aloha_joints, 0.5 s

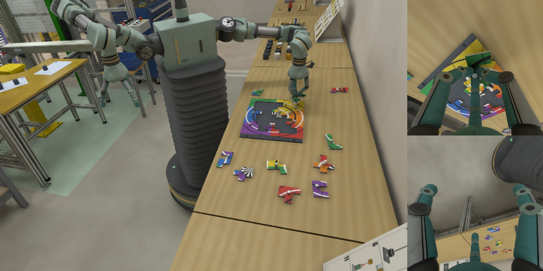R joints -10 133 9 118 -76 81 95, 361 -376 1081, 0 0 -100, 0 100 0, 142, tips 0 -82 147, 71 41 147, -71 41 147. L joints 54 71 -50 113 -142 125 36, 406 411 899, 0 1 -100, 74 67 1, 7, tips 0 11 146, 10 -6 146, -10 -5 146. Torso joints 336. Base. Camera 1393 -356 1578, -77 21 -60, 34 93 -11
[0.948, 1.234, -0.865, 1.978, -2.480, 2.173, 0.630, 0.05, 0.000, 0.011, 0.146, 0.010, -0.006, 0.146, -0.010, -0.005, 0.146, -0.174, 2.317, 0.161, 2.063, -1.324, 1.416, 1.661, 1.00, 0.000, -0.082, 0.147, 0.071, 0.041, 0.147, -0.071, 0.041, 0.147, 0.336, 0.000, 0.000, 0.000]

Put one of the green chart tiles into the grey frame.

[0.945, 1.047, -0.911, 2.300, -2.590, 2.328, 1.469, 0.00, 0.000, 0.002, 0.142, -0.002, 0.001, 0.139, 0.002, 0.002, 0.139, -0.174, 2.317, 0.161, 2.064, -1.325, 1.415, 1.662, 1.00, 0.000, -0.082, 0.147, 0.071, 0.041, 0.147, -0.071, 0.041, 0.147, 0.336, 0.000, 0.000, 0.000]
